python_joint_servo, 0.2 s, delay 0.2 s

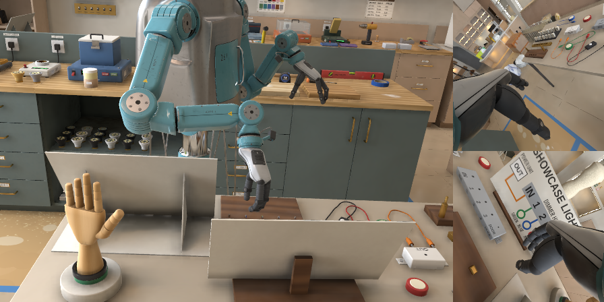R joints 5 51 -20 114 15 -94 72, 371 -423 149, -17 -6 -98, 68 -73 -7, 35, tips 15 22 124, 24 71 125, 6 72 125. L joints 10 6 -16 141 -3 -112 15, 370 176 278, 0 0 -100, -100 0 0, 96, tips 15 12 123, 21 -106 124, 4 -106 125. Torso joints 450. Base. Camera 645 -1321 686, -33 86 -39, 92 38 5
right.servo_j([0.092, 0.891, -0.346, 1.988, 0.254, -1.635, 1.259])
right.gripper.move(0.035)
right.move_thumb(0.015, 0.022, 0.124)
right.move_index(0.024, 0.071, 0.125)
right.move_middle(0.006, 0.072, 0.125)
left.servo_j([0.181, 0.105, -0.271, 2.463, -0.046, -1.949, 0.270])
left.gripper.move(0.096)
left.move_thumb(0.015, 0.012, 0.123)
left.move_index(0.021, -0.106, 0.124)
left.move_middle(0.004, -0.106, 0.125)
torso.move(0.450)
base.move(0.000, 0.000, 0.000)

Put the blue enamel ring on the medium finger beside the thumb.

right.servo_j([0.219, 0.666, -0.512, 1.861, 0.057, -1.543, 1.275])
left.servo_j([0.180, 0.104, -0.270, 2.463, -0.044, -1.948, 0.269])
